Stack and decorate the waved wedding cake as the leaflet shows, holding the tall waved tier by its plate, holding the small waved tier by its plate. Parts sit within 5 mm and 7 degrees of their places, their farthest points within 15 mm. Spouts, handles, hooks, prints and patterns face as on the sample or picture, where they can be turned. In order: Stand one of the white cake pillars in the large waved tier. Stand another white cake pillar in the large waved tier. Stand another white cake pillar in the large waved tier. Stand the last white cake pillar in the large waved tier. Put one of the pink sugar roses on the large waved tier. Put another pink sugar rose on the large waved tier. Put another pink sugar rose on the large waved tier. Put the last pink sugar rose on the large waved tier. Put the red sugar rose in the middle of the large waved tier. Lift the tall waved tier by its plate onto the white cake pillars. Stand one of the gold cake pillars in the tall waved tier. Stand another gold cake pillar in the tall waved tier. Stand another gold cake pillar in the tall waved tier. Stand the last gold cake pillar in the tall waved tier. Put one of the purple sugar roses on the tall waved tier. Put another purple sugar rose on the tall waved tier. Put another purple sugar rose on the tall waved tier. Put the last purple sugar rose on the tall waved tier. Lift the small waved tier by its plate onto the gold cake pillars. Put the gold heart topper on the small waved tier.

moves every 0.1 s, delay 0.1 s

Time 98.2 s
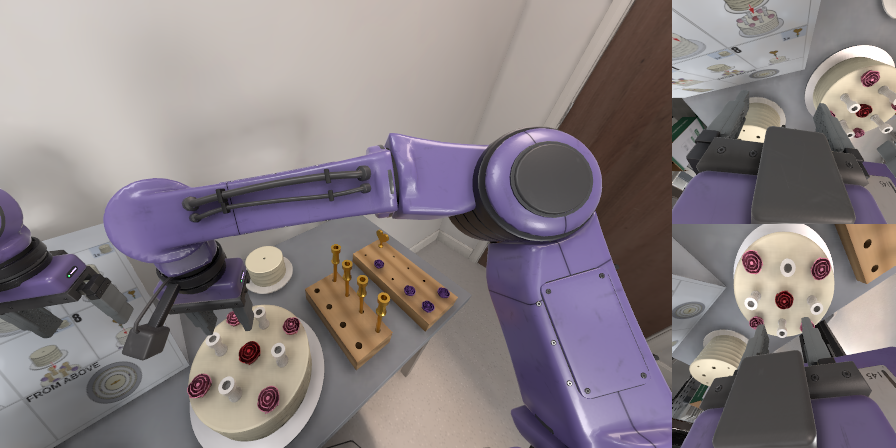C539 R454589294500600500599500512049e537526295 L395589295500600500598500521094e366556219

B495500540
B494500548
R500499499 B493500556
L500500499 B492500563
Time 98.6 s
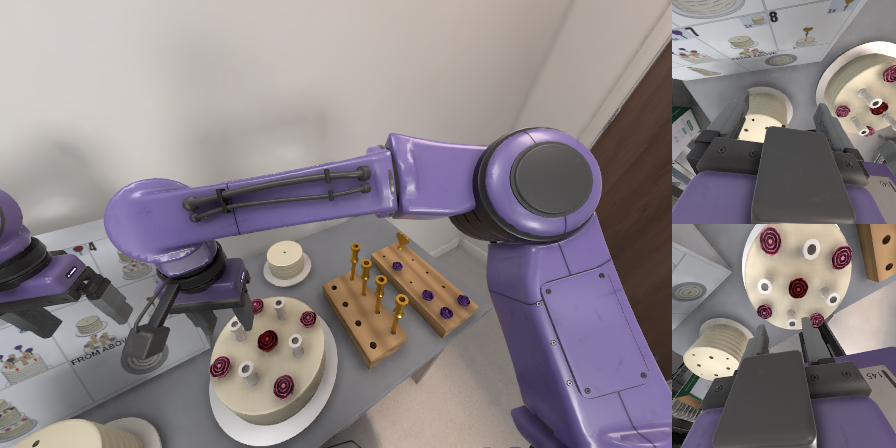C539 R454589294500600500599500512049e537526295 L395589295500600500598500521094e366556220

B492499569
R499500499 B492499575
B491499578
B490499581
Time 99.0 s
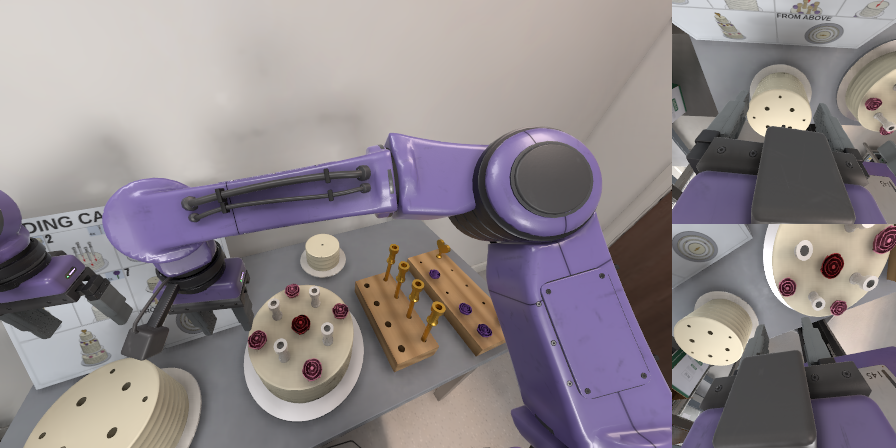C539 R454589294500600500599500512049e537526294 L395589295500600500598500521094e366556219

L500499499 B489499584
B489499587
B490499587
B490499586
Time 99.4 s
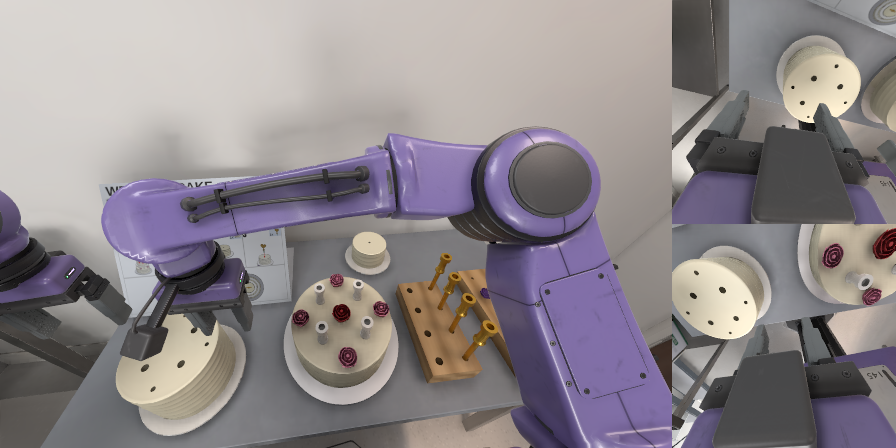C539 R453589294500600500599500512049e537526294 L395589295500600500598500521094e366557219

B490499584
B490499582
B491499579
B491499574
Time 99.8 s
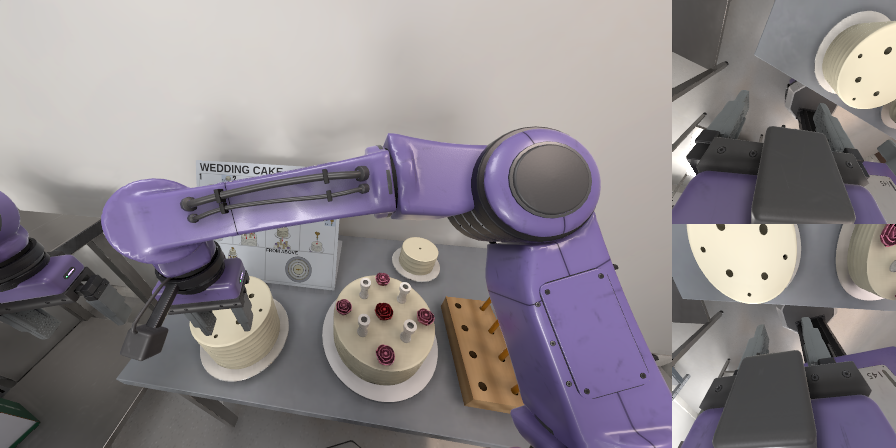C539 R453589294500600500599500512049e537526294 L395589295500600500598500521094e366557219

B492499568
B493499562
L501500501 B493499555
B494499548
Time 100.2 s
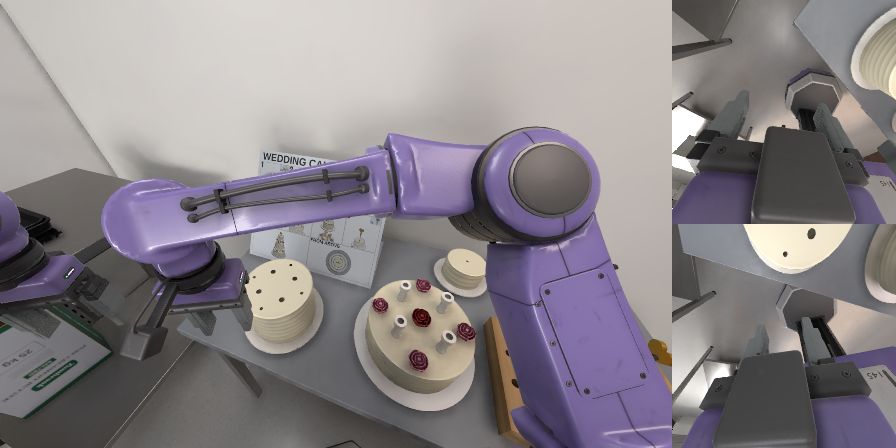C539 R453589294500600500599500512049e537526295 L395589295500600500598500521094e366557220

R501500500 B495500539
B497500531
L501500501 B498500522
R501500501 B499500513
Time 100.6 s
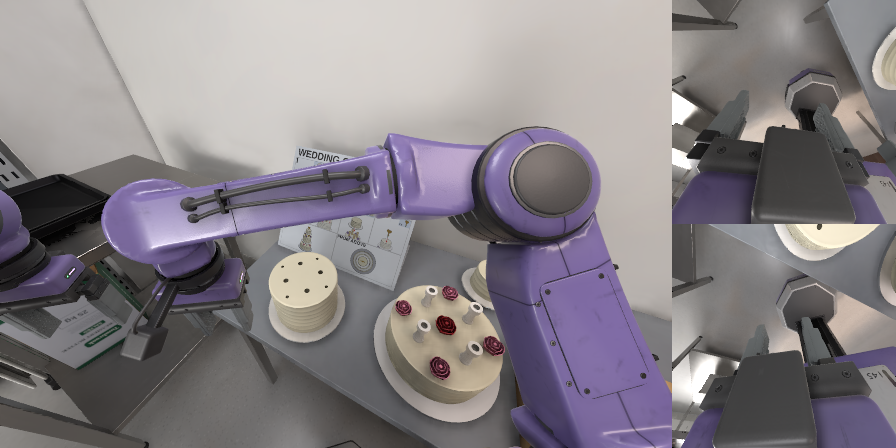C539 R453589294500600500599500512049e536526295 L395589295500600500598500521094e366557218

R501500501 L501500501
hold
hold
R501500500
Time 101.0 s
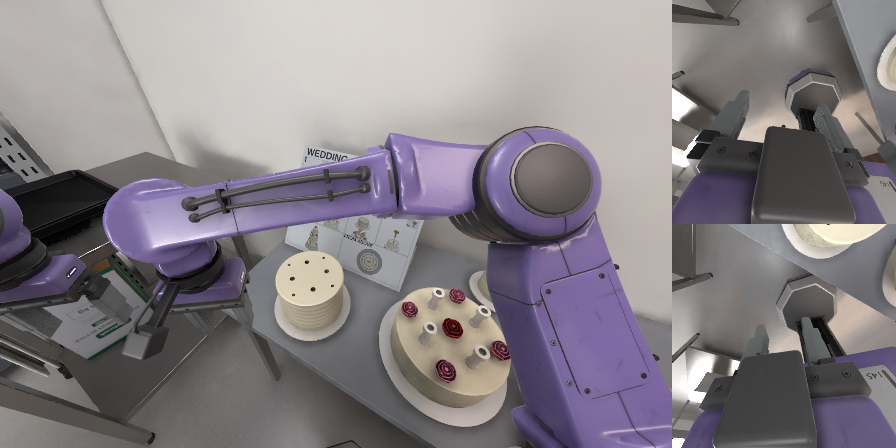C539 R454589294500600500599500512049e537526295 L395589295500600500598500521094e366556220

hold
hold
R504501504500500502463 L506501503501500498460
R509503509499499504500 L512504508501500495460
R519507519498498508500 L525508515502499490460
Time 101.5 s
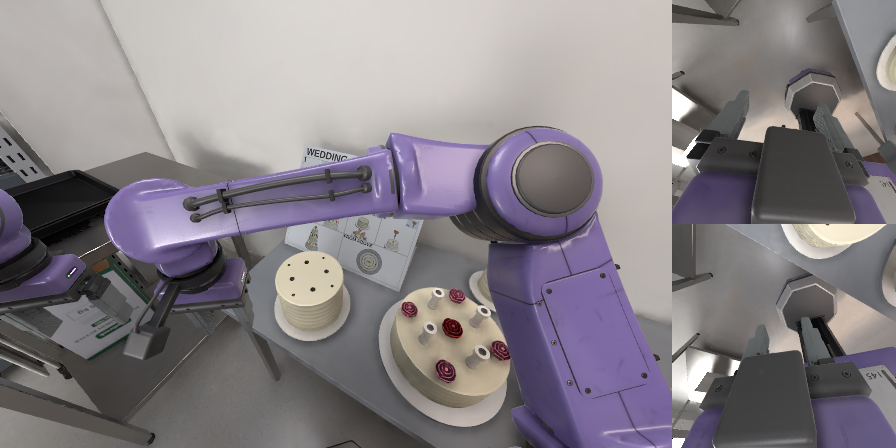C539 R454589294500600500599500512035e538526295 L396589295500600500598500521094e366556220

R528510528497498511500e549515523 L536511522504499485500
R537513536497497515500e564523526 L546514528505499481500
R541514540496497517500e571530525 L552516531506499478460
R543514541496496518500e574536519 L554516533506498477460
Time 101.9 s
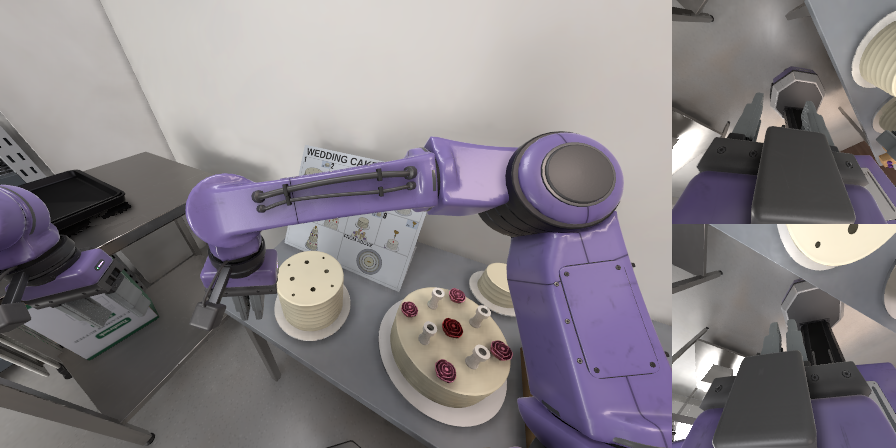C539 R462592302488599497598512514012e552530301 L406593301515599504596484522054e366555224

R544514541496497518500e572541513 L554516533506498477480
R544515542497497517500e569545506 L554515534507498477500
R544514542497497517500 L554515533507498476500
R544514542496496517500 L554515533507498476500
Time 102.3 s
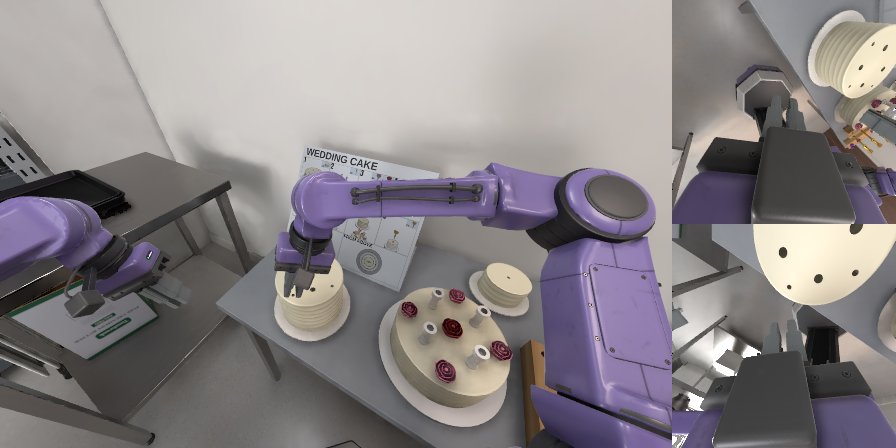C539 R475596315470595492594531517012e577543307 L422598311537593509590462522010e367554231

R544514542496496518500 L553514533506498476500
R544514542496496518500 L550513532506498478500e505512529
R544513542497497518500 L546512529506498479500
R542512540497497517500 L536509522505499484500
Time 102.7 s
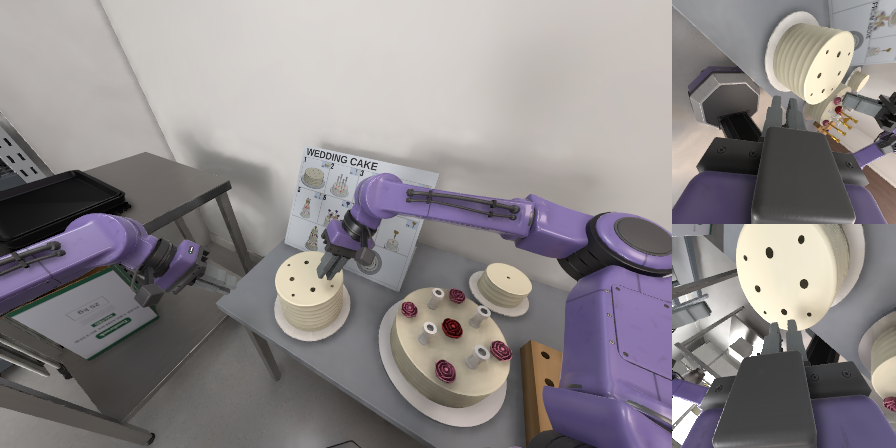C539 R491602331449585486582553519012e596558304 L442603324562577516574436520010e369556241

R538511536498498515500e521527488 L524506516504499488500
R529508527498498511500e514522492 L513502509
R520506518499499508500e508514495
R510503510
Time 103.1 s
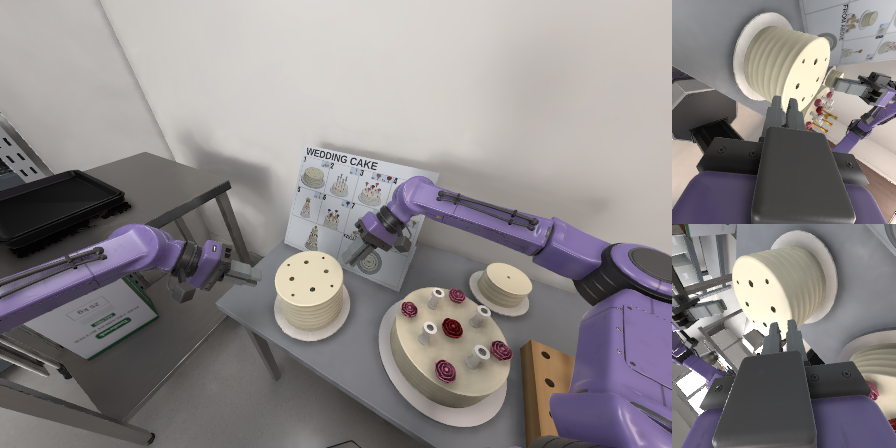C539 R505605343434573482571568519012e604568299 L452606330573565520563424518010e370560247

hold
L500500499
hold
hold
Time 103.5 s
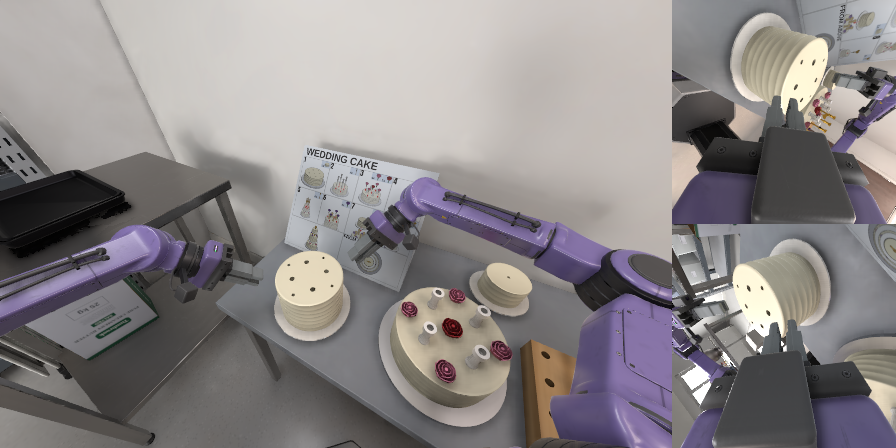C539 R507606346432571481568571519012e606569298 L453606330573565521562424517010e370560247

R499506499 L500506500
R499514499 L501515500
R498530499 L501530500
R498543500 L502544501
R498555499 L502555501
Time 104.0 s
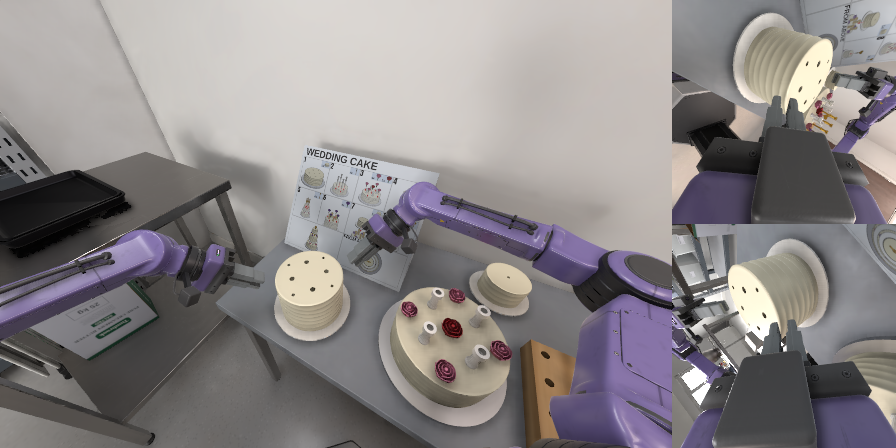C539 R507610346432571481568571519012e605571299 L453610330574564521562424517010e370561248

R497559499e497520505 L503559501
R498556499e495521505 L502557500e501514508
R498550499e495520504 L502550500e502524510
R499540499 L502540500e502519508
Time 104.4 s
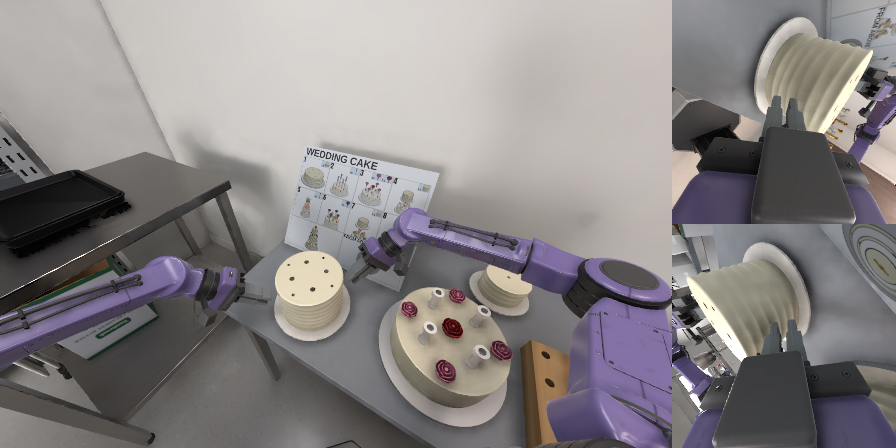C539 R506629346432571481568571519012e604576300 L454629331574564521562424517010e371567252

R499530499 L501530500e502518507
R499523499 L500523500
R499517500 L500517500
R500512500 L500511500
